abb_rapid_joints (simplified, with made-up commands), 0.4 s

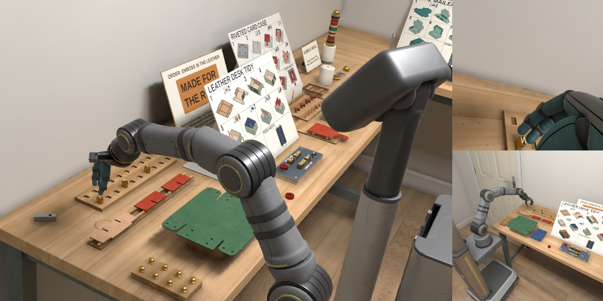R joints -4 27 -18 82 -1 34 33, 619 -103 96, 12 15 -98, 78 -62 0, 28, tips 13 19 104, 18 60 106, 3 60 106. Torso joints 404. Base. Camera -179 920 887, 38 -80 -46, -87 -48 12
MoveAbsJ [-3.7,27.4,-17.9,82.0,-1.5,34.1,33.4], v10, fine, tool0;
g_MoveTo 28.1;
Set_thumb [12.7,19.1,104.3];
Set_index [17.9,59.7,105.6];
Set_middle [3.3,60.1,105.8];
Set_torso [404.1];
Set_base [0.0,0.0,0.0];

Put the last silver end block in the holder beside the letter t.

MoveAbsJ [-9.1,46.9,-19.8,55.5,-1.6,43.2,48.0], v300, fine, tool0;
g_MoveTo 27.8;
Set_thumb [12.9,19.3,104.4];
Set_index [17.9,59.6,105.6];
Set_middle [3.3,59.8,105.2];
Set_base [0.0,0.1,0.0];
